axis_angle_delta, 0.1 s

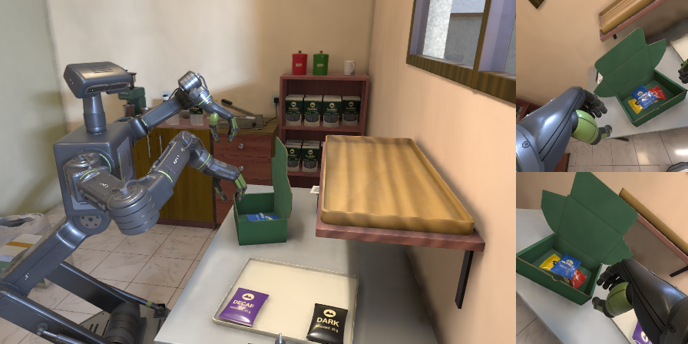R 446 -173 169, 14 9 -99, 99 2 14, 24, tips 15 28 124, 21 66 125, 4 67 125, -12 67 122, -28 68 109. L 433 58 292, 2 -5 -100, -100 1 -2, 23, tips 15 -28 125, 21 -66 125, 4 -66 125, -12 -67 122, -27 -69 109. Base. Camera 416 -1259 636, 10 94 -34, 99 -11 0

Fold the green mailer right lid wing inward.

right position: 3.4 -2.8 1.1; rotation: 0.97 0.23 0.06 8.6; gripper: 2.4; thumb: 0.0 0.0 0.0; middle: 0.0 0.0 0.0; little: 0.0 0.0 0.0
left position: 3.6 -2.3 1.6; rotation: -0.90 -0.40 -0.15 6.8; gripper: 2.3; thumb: 0.0 0.0 0.0; index: 0.0 0.0 0.0; middle: 0.0 0.0 0.0; ring: 0.0 -0.1 0.0; little: 0.0 0.0 0.0
base: 0.0 0.0 0.0
